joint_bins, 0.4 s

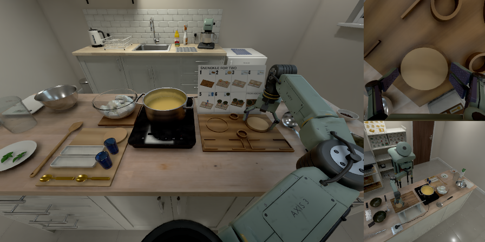R joints 68 100 -84 63 -84 100 -145, 740 -378 24, 0 0 -100, 63 77 0, 111. Torso joints 618. Base. Head 0 40. Camera 241 0 457, 76 0 -64, 0 -100 0

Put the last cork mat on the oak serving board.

140 135 137 159 137 135 149 235 128 128 128 128 128 128
